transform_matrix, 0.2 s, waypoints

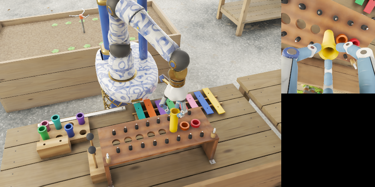R 496 139 287, 0 0 -100, 16 99 0, 35, tips 0 -24 146, 22 14 146, -22 13 146. Base. Camera 1166 -155 1040, -72 17 -67, 25 97 -3
matrix: -0.987 0.162 0.003 0.496 0.162 0.987 0.001 0.139 -0.002 0.002 -1.000 0.287; gripper: 0.035; thumb: 0.000 -0.024 0.146; index: 0.022 0.014 0.146; middle: -0.022 0.013 0.146
base: 0.000 0.000 0.000

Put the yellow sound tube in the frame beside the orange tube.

matrix: -0.987 0.160 0.000 0.496 0.160 0.987 0.001 0.141 0.000 0.000 -1.000 0.197; gripper: 0.020; thumb: 0.000 -0.010 0.140; index: 0.003 0.005 0.137; middle: -0.002 0.003 0.137
base: 0.000 0.000 -0.001
